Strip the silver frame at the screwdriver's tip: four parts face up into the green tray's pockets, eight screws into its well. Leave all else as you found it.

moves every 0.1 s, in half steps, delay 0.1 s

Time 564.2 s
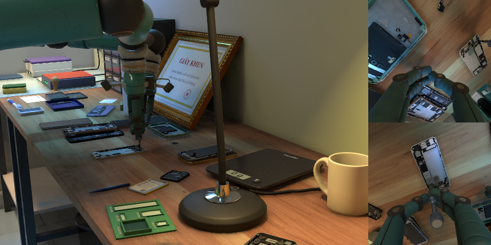C514 R467583557500600500488500599003t500490645i512509646m488512645e470507484 L466587595481595477467472410000t500506645i512496646m488497646e405526628

hold
hold
hold
R500502500
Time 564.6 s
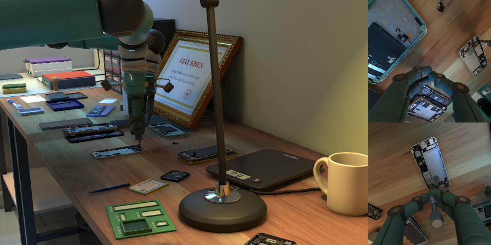C514 R467583557500600500488500599003t500490645i512509646m488512645e470507484 L466587595481595477466472410000t500506645i512496646m488497646e405526628

R500498500
hold
Rt500518491i500490496m500481491
R500502498t500514493i500494497m500484493
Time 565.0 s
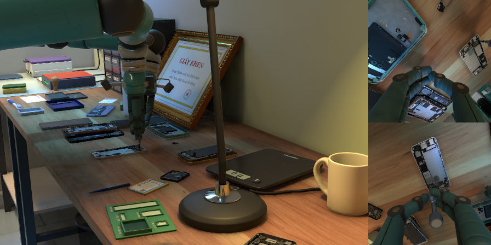C514 R467583557500600500488500599003t500490645i512509646m488512645e470507484 L466587595481595477467472410000t500506645i512496646m488497646e405526628

hold
R500504500
hold
R500504500t500516492i500492497m500483492
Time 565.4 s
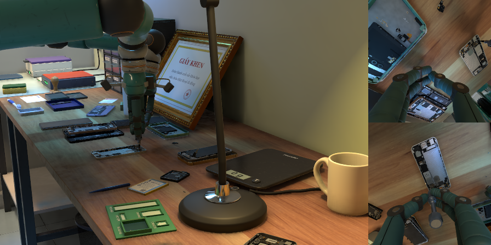C514 R467583557500600500488500599004t500490645i512510646m488512645e470507484 L466587595481595477466472410000t500506645i512496646m488497646e405526629

Rt500518491i500491496m500482491
Rt500520490i500489496m500480491
Rt500521489i500488495m500479490
hold
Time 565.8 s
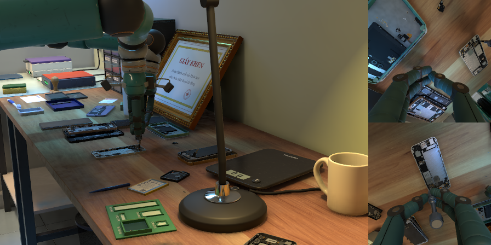C514 R467583557500600500488500599003t500490645i512509646m488512645e470507484 L466587595481595477467472410000t500506645i512496646m488497646e405526629

hold
hold
hold
hold
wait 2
